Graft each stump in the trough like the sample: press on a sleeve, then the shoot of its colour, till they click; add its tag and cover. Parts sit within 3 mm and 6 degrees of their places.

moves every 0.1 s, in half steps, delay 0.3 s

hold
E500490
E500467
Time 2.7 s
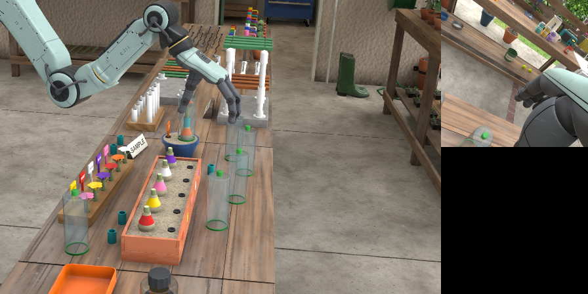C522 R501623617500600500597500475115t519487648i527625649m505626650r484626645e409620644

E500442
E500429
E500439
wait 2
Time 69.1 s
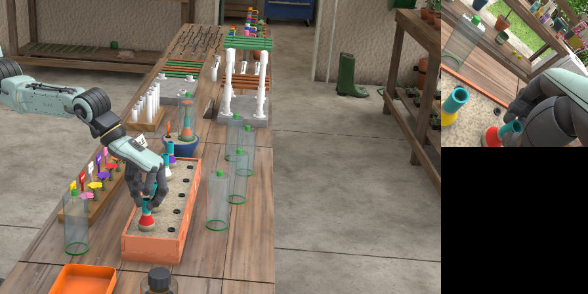C522 R466670580504599487597493475011t519542648i531571650m508572649r486552567e363616639

R495532503t505534485i497484494m499484493
hold
R496530503
hold
R496528503
R500516502
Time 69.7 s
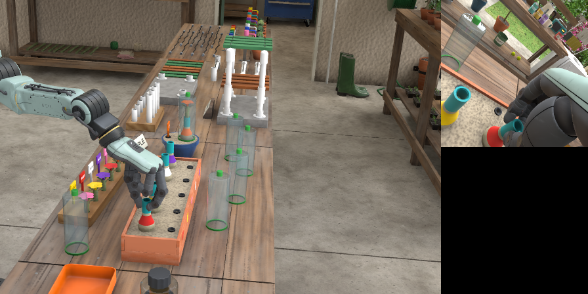C522 R466671580505599486597492475009t518543647i530571649m507572649r486552567e363616640

R502502502t504525490i498487495m500487494
R502500502t501509497i499496498m500495498
Rt500500499i500501500m500500499
Rt500500499m500501500
Rt500501500i500501500m500501500
Rt501500500i500501500m500501500
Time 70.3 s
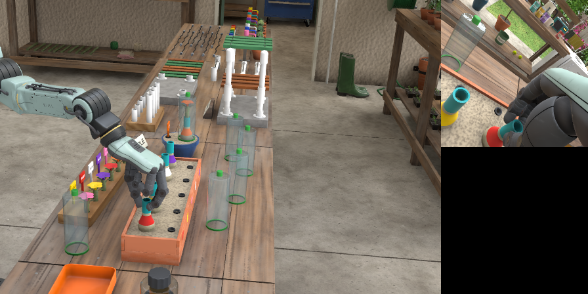C522 R466670580504599487597493475011t518542648i531572649m507573649r486552567e363616640

Rt500498500i500503500m500503500
Rt501493500i500507500m500507500r500498503
Rt501491501m501508500r500497507
Rt501494501m501504500r500497508
Rm501500501r500499507
R502500498r500499505
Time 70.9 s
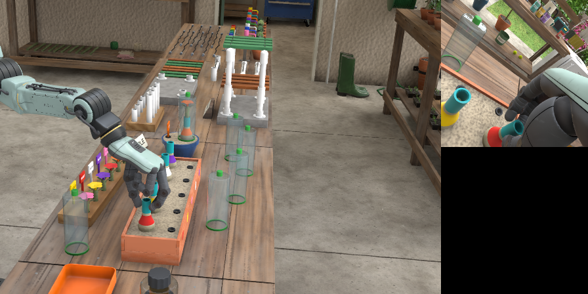C522 R467671581504599487597493475024t518536648i531578649m507579649r487551569e363616640

R502496498
R500478498r500500502
R498460502500502500500
R489454518498504500500
R475462540496508501500
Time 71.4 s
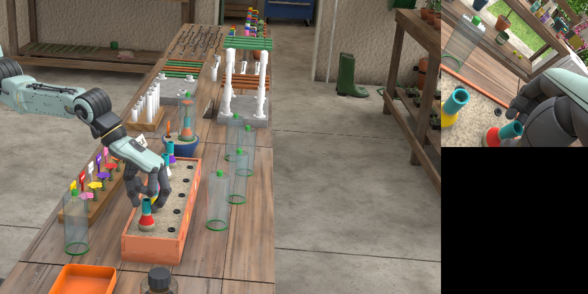C522 R467670580504599487597493475030t519531648i531580649m508581650r487548579e364616639

R458484564494512501500
R445504580492516502500t501498500i500503500m500502499
R440516589493518504500t501494500i500506500m500506499
R441518591493518504500t500492500i500508500m500508500
R441518593493518504500
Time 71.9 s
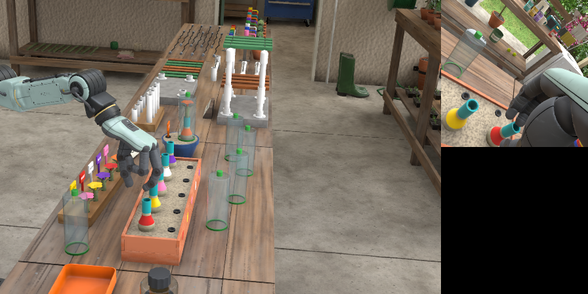C522 R460661590503599484595492468030t519531648i531580649m508581650r487549579e358623647

R441518593493518504500
R450520598493518505500t500499500
R461520602493520505500
R472520606493520506500
R479520608493518505500
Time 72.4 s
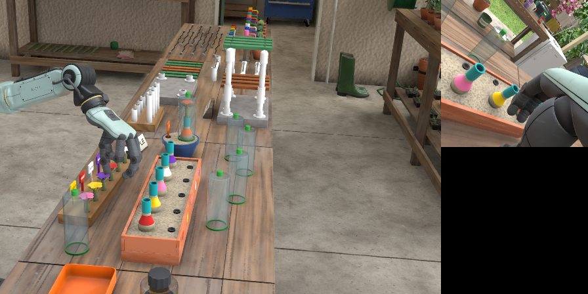C522 R443666615497597476588491453046t519523648i531589650m508589650r487549579e340635666

R483518609493518505500
R484520611493518507500
R485520609493518507500
R486524601495516505500
R490530573497512505500
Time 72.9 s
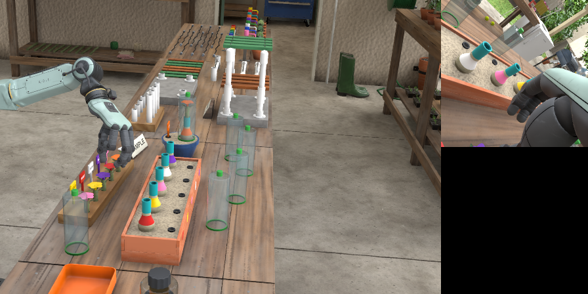C522 R436670644489595470578490439046t519523648i531589650m508589650r487549579e332638677

R495532544499508504500
R498520521
hold
hold
R500500500500500500500
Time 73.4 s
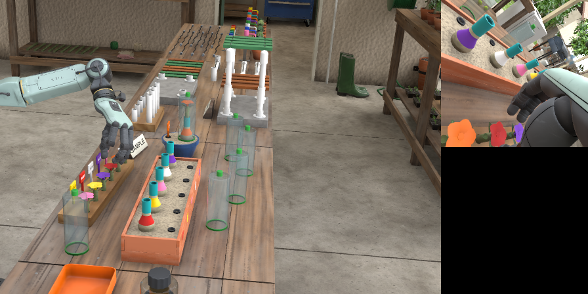C522 R433677663482593468571490431046t519523648i531589650m508589650r487549579e335638683

hold
R500504500
R500516498
R500528498
R500538500
R500544500t500502500i500499500m500498500
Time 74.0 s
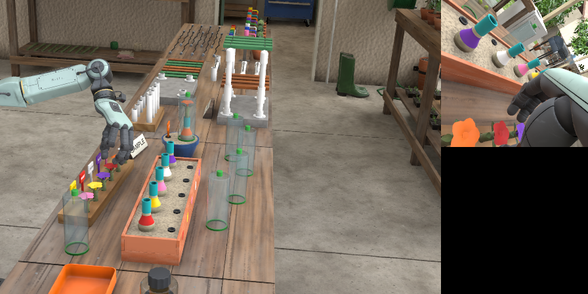C522 R433678664482593468571490431046t519523648i531589650m508589650r487549579e335638684

R498542500t500505500i500496500m500495500
R500536500m500495500
R500522500t500504500i500496500m500495500
R500510500t500503500i500497500m500495500
Rt500503500i500496500m500495500
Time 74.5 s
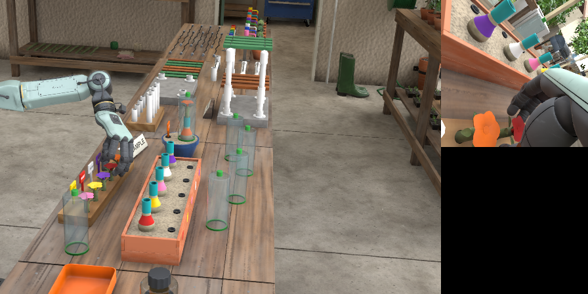C522 R432688664481593468571490430043t519525648i531587650m508587650r487549579e334638683

Rt500503500m500495500
Rt500504500i500496500m500495500
Rt500504500i500497500m500495500
Rt501504500i500496500m500495500
Rt501504500i500496500m500495500
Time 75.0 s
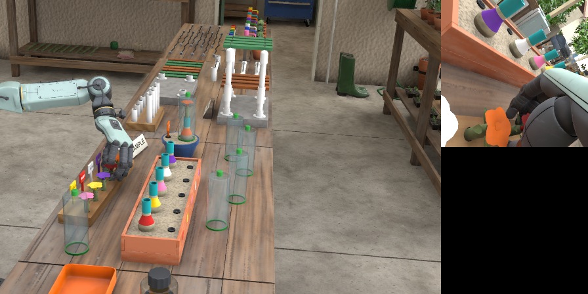C522 R432691664482593468571490431031t519530649i531581649m508579650r487549579e334638683

Rt500504500m500495500
Rt500504500i500496500m500495500
Rt500504500i500496500m500495500
Rt500504500i500496500m500495500
Rt500504500i500496500m500494499
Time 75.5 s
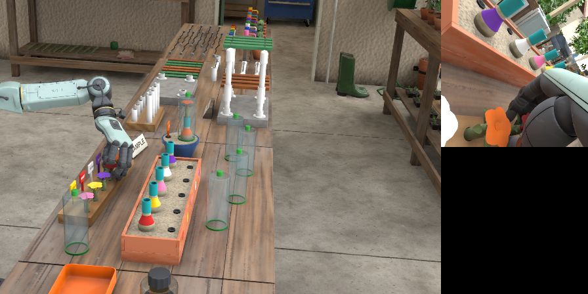C522 R432691664482593468571490431018t519536649i531576650m508571650r487549579e334638683

Rt500499500i500496500m500499499
Rt500503499i499500500m500498499
R500498500t501508498i499498499m500496498r500500498
R500486500t501513496i499496498m500493497r500500496
R500470500t501512496
